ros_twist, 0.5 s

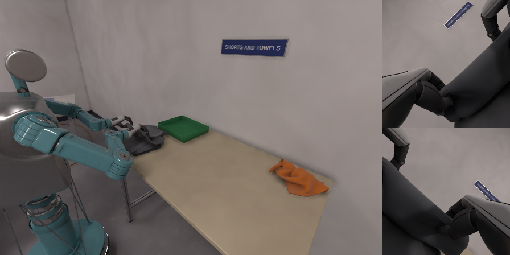R 571 -97 916, 71 4 -70, 70 4 71, 3, tips 15 38 124, 21 56 126, 3 57 126. L 570 91 914, 71 -4 -70, -70 4 -72, 3, tips 16 -41 122, 18 -60 125, 4 -59 124. Base. Camera 79 -1007 1438, 64 64 -42, 71 -70 2

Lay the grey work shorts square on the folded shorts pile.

right_twist: {linear: {x: -0.066, y: -0.001, z: -0.047}, angular: {x: 0.00, y: -0.05, z: 0.00}}
right_gripper: {position: 0.000}
right_thumb: {thumb_x: 0.000, thumb_y: 0.000, thumb_z: 0.000}
right_index: {index_x: 0.000, index_y: 0.000, index_z: 0.000}
right_middle: {middle_x: 0.000, middle_y: 0.000, middle_z: 0.000}
left_twist: {linear: {x: -0.067, y: -0.001, z: -0.047}, angular: {x: 0.00, y: -0.04, z: 0.01}}
left_gripper: {position: 0.000}
left_thumb: {thumb_x: 0.000, thumb_y: 0.000, thumb_z: 0.000}
left_index: {index_x: 0.000, index_y: 0.000, index_z: 0.000}
left_middle: {middle_x: 0.000, middle_y: 0.000, middle_z: 0.000}
cmd_vel: {linear: {x: 0.000, y: 0.000}, angular: {z: 0.000}}
